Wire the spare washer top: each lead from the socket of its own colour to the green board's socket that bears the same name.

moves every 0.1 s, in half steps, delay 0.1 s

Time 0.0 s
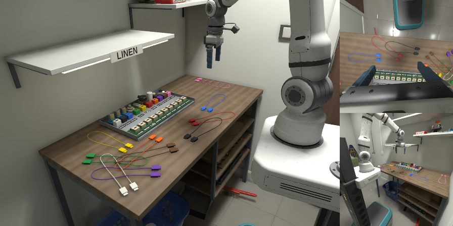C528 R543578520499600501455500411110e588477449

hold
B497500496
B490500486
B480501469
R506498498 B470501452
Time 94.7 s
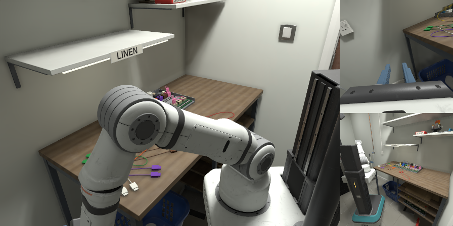C528 R412649367439529574579526556031e479547344

R527496588486576516500
R526494584486576516500
R525494580485576514500
R525494578487576512500
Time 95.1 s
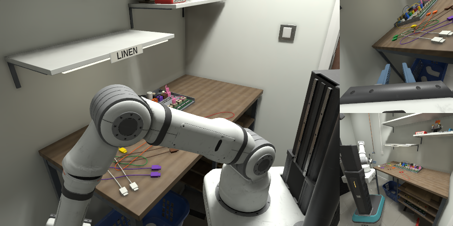C528 R418648389490535593591541495031e470550356

R525494578489576511500
R524494576488576509500
R522494575486576508500
R522494575485574506500
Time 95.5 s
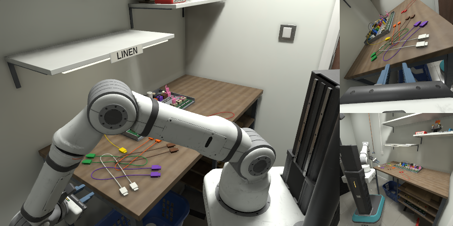C528 R424647405538545581569544443031e463553374

R522494577485574506500
R525494578483574505500
R523492579480574503500
R524492583478574502500
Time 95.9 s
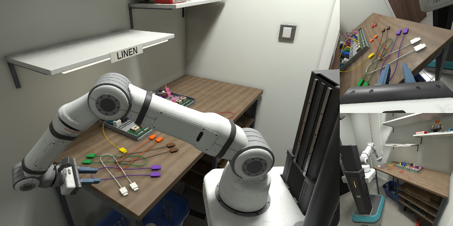C528 R428646422572555543526536410031e460557397

R523494587476572504500
R525494593474572505500
R524492597473570507500
R525492603475566509500
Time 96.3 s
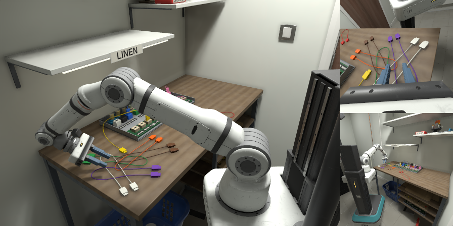C528 R433644441579561489473518406031e464563424

R526494605478558512500
R522498600485546512500
R519502588492534510500
R515508564500520506500
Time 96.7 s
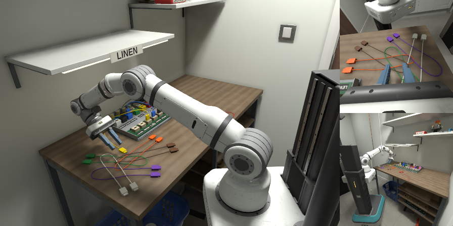C528 R438643464561563451437501422031e472569445

R511510543501510504500
R506508521
hold
R500500500502500499500
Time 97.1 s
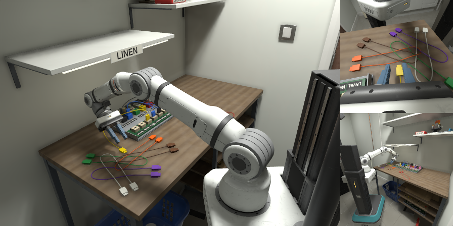C528 R440645472556564447431500427031e474572449

hold
hold
R497518490500498500500
R495538483
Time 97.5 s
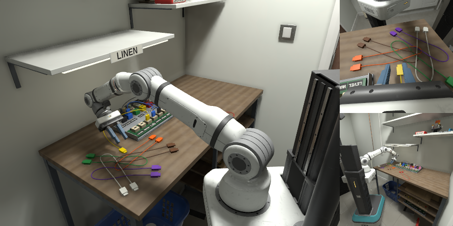C528 R440645472556564448431500427031e474572449

R496548486500498500500
R498542494
R499526498
hold
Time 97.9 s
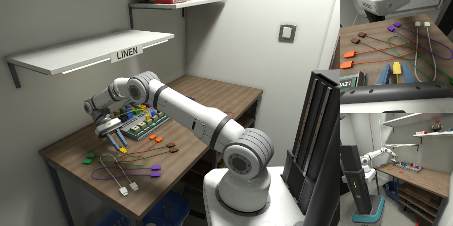C528 R440654469557564448432500426031e472576449

hold
R500498500500500500469
hold
hold
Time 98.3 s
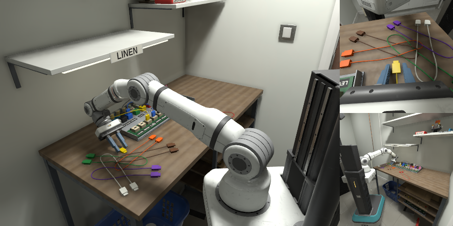C528 R439655469556564448432500426031e472576449

R502500499
hold
hold
R500500500
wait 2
R499480498501500502500
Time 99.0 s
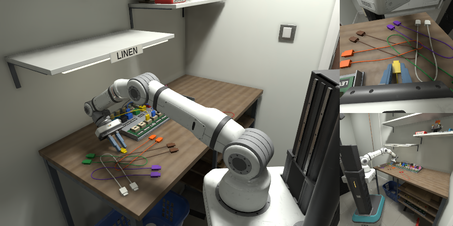C528 R439655469556564448432500426020e472576449

R495460489503498503500
R484456463513488501500
R473466437524478496500
R467476422540468496500
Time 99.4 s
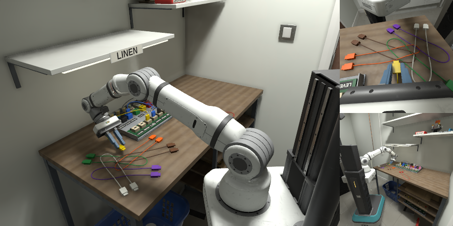C528 R437648464559568456437505423020e470566440

R472480425553462496500
R497470451561460496500
R523462486563460496500
R543462528561460496500
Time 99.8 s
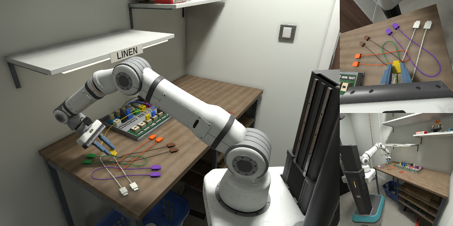C528 R433644451567574496457535417020e468554423

R552468557562460498500
R555472574560456501500
R556472578554450509500
R554474579542448524500
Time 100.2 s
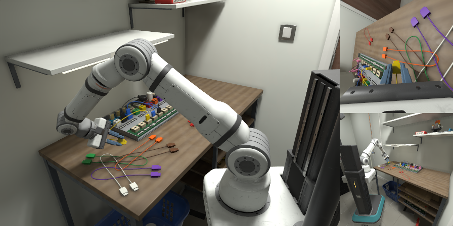C528 R445636463558561554484574435020e478535411

R552476579527450540500
R549482576507462556500
R545486567490474565500
R541486562479486568500
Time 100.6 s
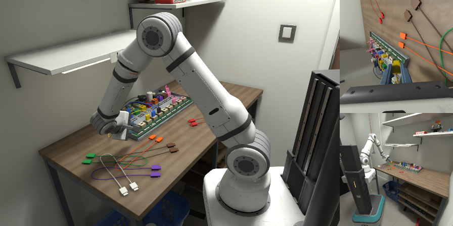C528 R456631479516563576477577441020e500518413

R536486557470496568500
R534486559464502565500
R532486558460504560500
R527490549466504544500
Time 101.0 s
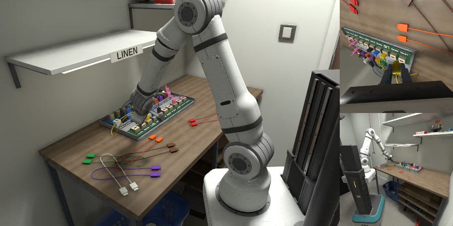C528 R464628492479577560448543426020e521511418

R521494534476504525500
R509496520487502514500
R503496510
hold
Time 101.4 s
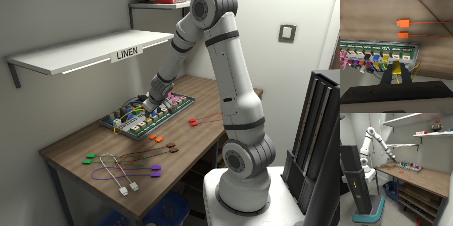C528 R468627499466580548440521423020e525511421

hold
hold
R494480518505502503500
R491460537510504506500
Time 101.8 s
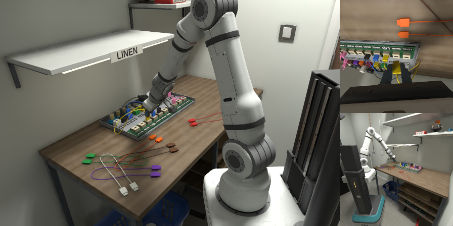C528 R468627499466580548440521423020e525511421

R488446557513506509500
R487438576515506510500
R495444600515510510500
R508458618515514509500
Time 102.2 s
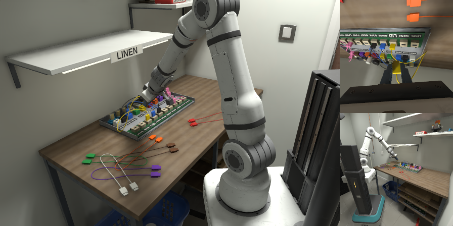C528 R465616511463574556436524427020e526511421

R523480626512516505500
R533500626506516507500
R535514617494514516500
R530522606480508526500
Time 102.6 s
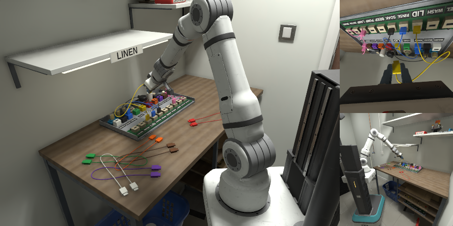C528 R471613540466568565426524437020e525518438

R524522583462504537500
R518520559446502545500
R512516546439500545500
R510518547441498534500
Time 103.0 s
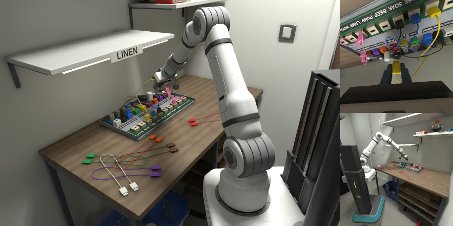C528 R475617556447573544423482438020e530530456

R506526561467494515500
R496532569499490498500
R470526549535486483500
R445518519555484473500
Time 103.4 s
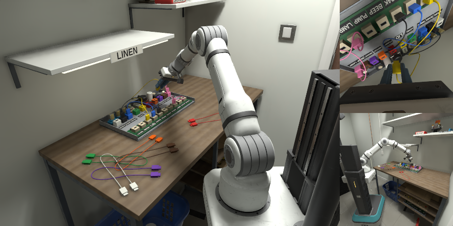C528 R476623569440575529429467438020e529544468

R419512482551480472500
R405520461533476477500
R419542461515482486500
R444560469500490494500
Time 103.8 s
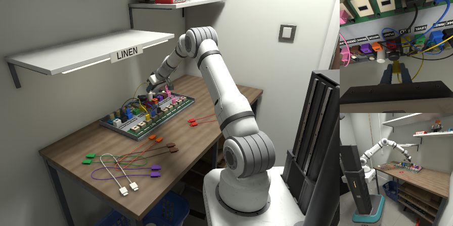C528 R458628565448574543437501422020e519542463

R471560483493494498500
R490546494493498498500
R499524498
hold
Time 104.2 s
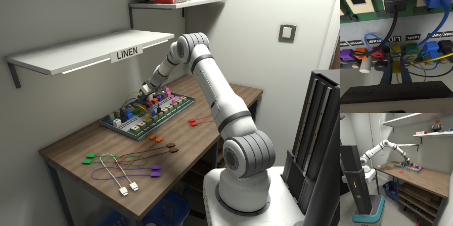C528 R453639562448576539439500420020e515547466

hold
hold
R502504501499498498500
R505506503499496498500
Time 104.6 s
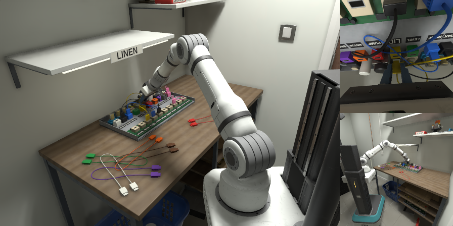C528 R453639562449577539440500420020e515548466

R503512503
R501516502
R499514498
R499508496
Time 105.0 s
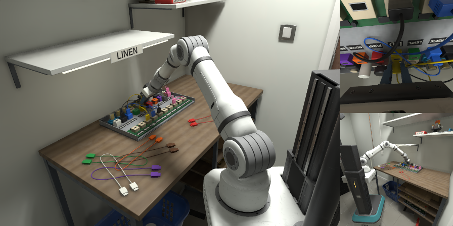C528 R454642563448577538441500419020e515549467

R496502493
R494500491
hold
R501500502
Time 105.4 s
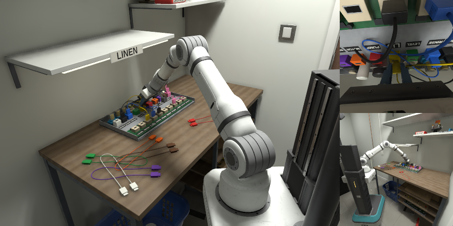C528 R453643561449577538441500419020e515549467

R503500505
hold
R502506501
R500512500
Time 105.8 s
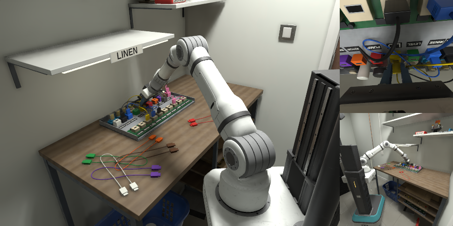C528 R453643562448577538441500419021e515549467

R500520500
R500526500
R500532500498500499500
R499538498
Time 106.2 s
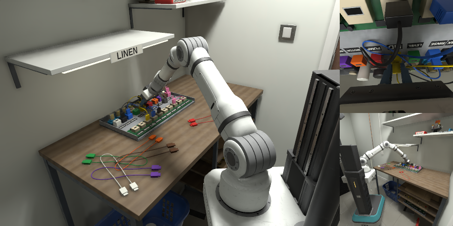C528 R453645562447576539441500419021e515551468

hold
R499528498
R499514498
R499502498
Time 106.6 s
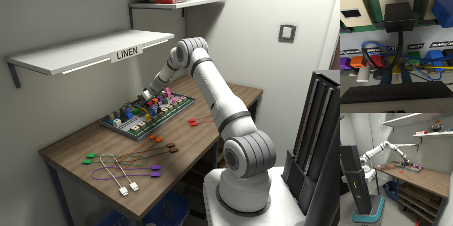C528 R453645562447576539441500420020e515551468

R499500498
hold
hold
R499498498499500498510
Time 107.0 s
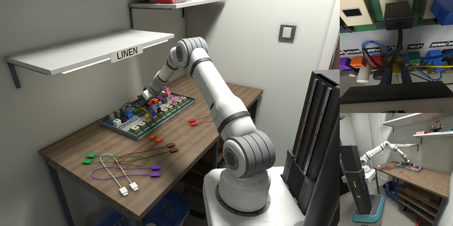C528 R453645562448577538441500420020e515551468

hold
hold
hold
R505492497
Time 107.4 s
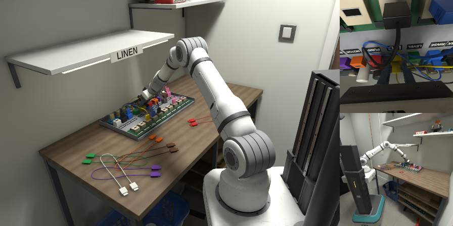C528 R453645562449577538441500420030e515550468

R514476490
R526456483501502502500
R535438476501504502500
R542426472502504499500
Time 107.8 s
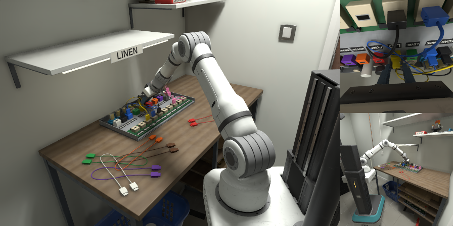C528 R458637559449576539439500420030e518542463

R549416475502504501500
R565432471501500498500
R589466462498488492500
R604494454494472487500
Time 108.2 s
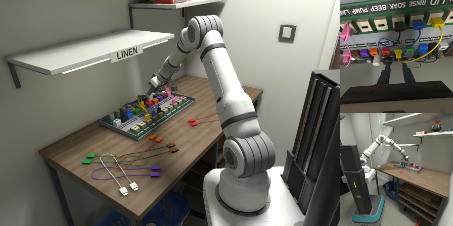C528 R472623552450577539441502419030e527529454

R609506451496454485500
R607510449498440484500
R603510450498432486500
R601512451497428490500
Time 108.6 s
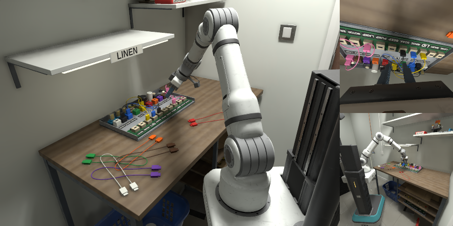C528 R492624542448583520472506404030e536526453

R600514447498428494500
R590528449498430499500
R571548456495436503500
R554566476493450506500
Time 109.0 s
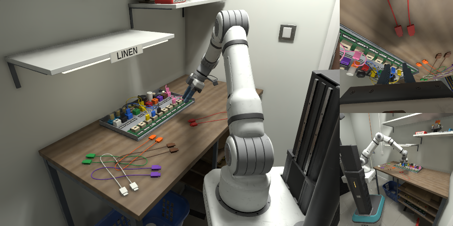C528 R514630530447584489528505404030e547531459

R539572500493472504500
R528564511492488502500
R515550510494496500500
R505532505496500499500
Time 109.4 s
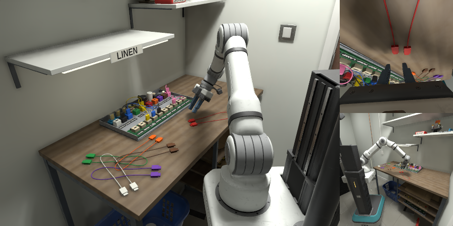C528 R520644531448582477541501409030e550542469

hold
hold
hold
R500500500
R501512502
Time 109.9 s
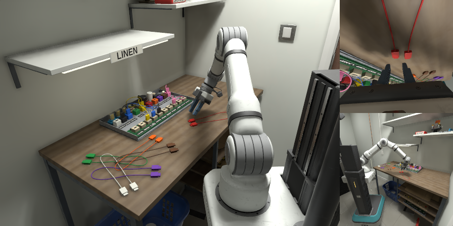C528 R520645531448582477540500409030e550543470

R502532501500498500500
R502544501
R502544501
R500532500
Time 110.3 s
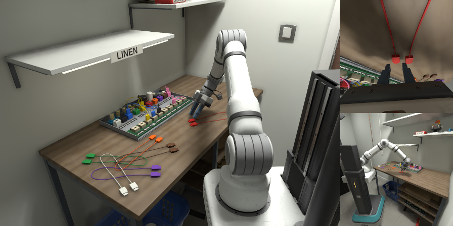C528 R521652532448582476541500409030e550548473

R500516500
hold
hold
R500498500500500500469
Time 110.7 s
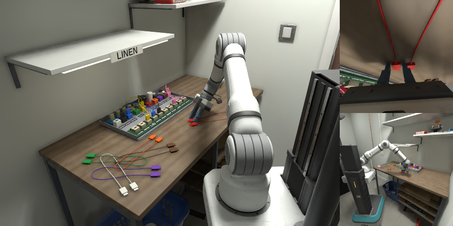C528 R521656532448582476541500409030e550549474

hold
hold
hold
hold
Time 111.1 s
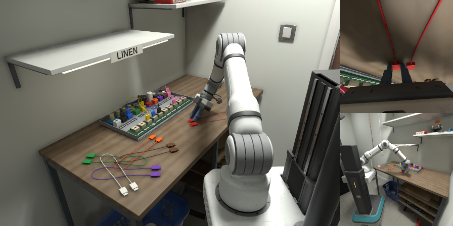C528 R521655532448582476541500409021e550549474

hold
R500480500504500501500
R498458501506500500500
R491434506513496501500
R481422513519492503500
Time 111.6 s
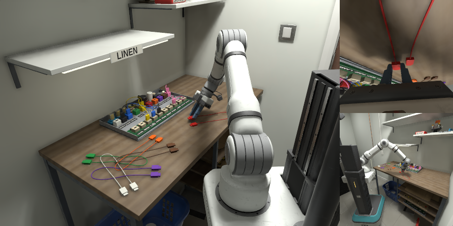C528 R520647532448583480542505409021e550543470

R463424524534480510500
R449434534548466516500
R444450540555458519500
R448464539557458518500
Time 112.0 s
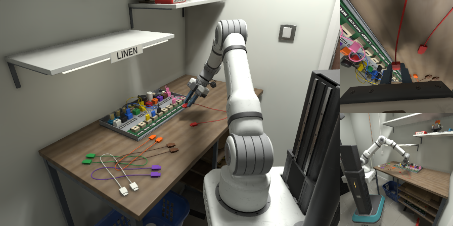C528 R512634538444582492556531423021e548537464

R452474537558458516500
R451478536557458512500
R451482536558458509500
R453484535560460507500
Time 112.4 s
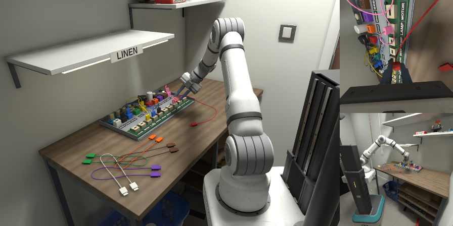C528 R500628547435575509571565471021e544535463

R453488533561462503500
R453492533562464500500
R453494533561468496500
R453494535560470492500
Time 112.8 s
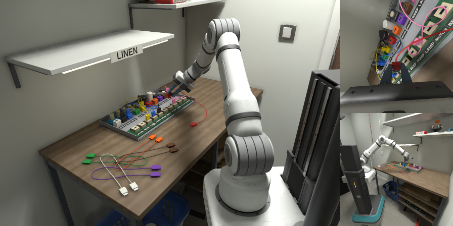C528 R490626554431568523572566521021e540535463

R451496536561472488500
R448498537560474484500
R446500537559476480500
R442502538558474478500
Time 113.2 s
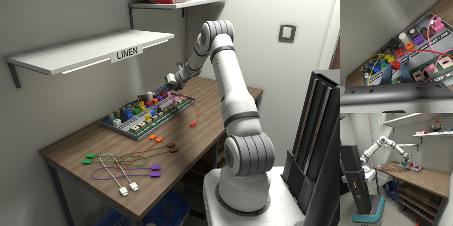C528 R479625562432562539570540559021e534537464

R435510544558474476500
R428518550554476476500
R435532544539482482500
R449546534520488491500
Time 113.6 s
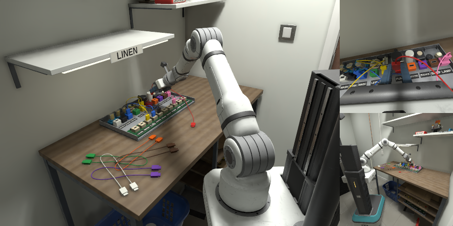C528 R464630572435557549562503579021e525545468

R472548520
R489540507499498498500
R500522500
hold
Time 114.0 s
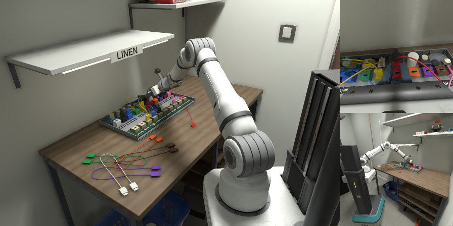C528 R460638574434557549560499580021e522553472

hold
hold
hold
R502510499
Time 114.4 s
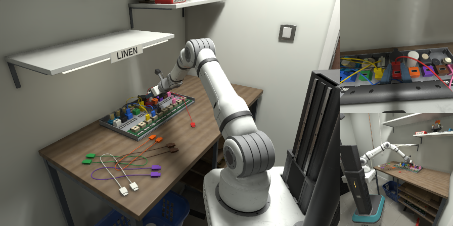C528 R461638574434558549560500580021e523553472

R504518499501502502500
R504520499
R501516498
R500514500
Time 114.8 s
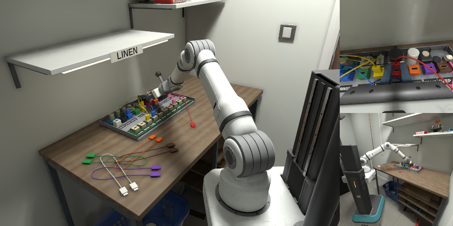C528 R461642574434557550560500580021e522554473

R498514501
R500518500
R498526501
R498532501
